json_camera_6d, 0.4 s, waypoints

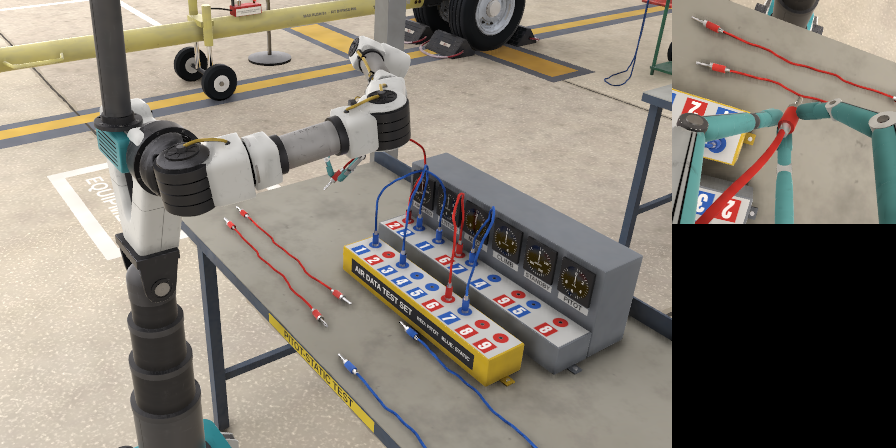R 9 -116 1787, -41 89 20, -39 -37 84, 10, tips 0 -7 198, 16 11 199, -7 4 198. Base. Camera 1020, 1 -87 -49
{"arm": {"position": [0.009, -0.116, 1.787], "rotation": [-0.823, -0.267, -0.502, -0.393, -0.370, 0.842], "gripper": 0.010, "thumb": [0.000, -0.007, 0.198], "index": [0.016, 0.011, 0.199], "middle": [-0.007, 0.004, 0.198]}, "base": [0.000, 0.000, 0.000]}

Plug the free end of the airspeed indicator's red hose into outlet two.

{"arm": {"position": [0.049, -0.063, 1.736], "rotation": [-0.698, 0.359, -0.619, -0.713, -0.276, 0.645], "gripper": 0.000, "thumb": [0.000, 0.001, 0.195], "index": [0.004, 0.003, 0.195], "middle": [0.004, 0.002, 0.194]}, "base": [0.000, 0.000, 0.000]}
